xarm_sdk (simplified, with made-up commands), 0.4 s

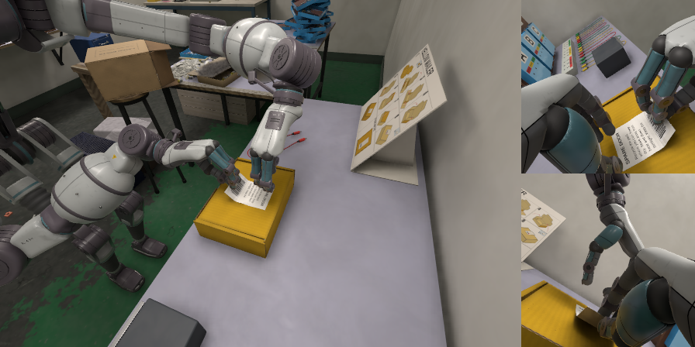R 721 55 105, 70 -2 -71, 71 0 70, 0, tips 22 48 152, 30 64 154, 6 65 154. L 813 76 132, -1 -2 -100, -1 100 -2, 32, tips 21 -32 153, 30 -84 155, 6 -84 155. Base. Camera 961 -302 533, -29 66 -70, 93 36 -5
right.set_servo_cartesian([721.3, 54.8, 105.3, 135.3, 0.6, 89.3])
right.set_gripper_position(0)
right.move_thumb(21.7, 48.3, 152.2)
right.move_index(29.5, 64.5, 154.0)
right.move_middle(5.9, 64.8, 154.1)
left.set_servo_cartesian([813.4, 75.8, 132.1, -179.0, -0.6, -179.5])
left.set_gripper_position(225)
left.move_thumb(21.3, -31.8, 153.0)
left.move_index(29.9, -83.7, 154.8)
left.move_middle(6.2, -83.8, 154.6)
base.move(0.0, 0.0, 0.0)

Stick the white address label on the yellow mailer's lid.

right.set_servo_cartesian([720.9, 54.9, 106.2, 135.3, 0.4, 89.3])
right.move_thumb(22.5, 56.3, 149.8)
right.move_index(29.2, 58.0, 151.4)
right.move_middle(6.3, 60.9, 152.3)
left.set_servo_cartesian([804.7, 54.6, 96.2, -178.9, -0.4, -179.5])
left.move_thumb(21.2, -32.2, 153.3)
left.move_index(29.4, -84.0, 154.7)
left.move_middle(6.2, -83.1, 154.2)
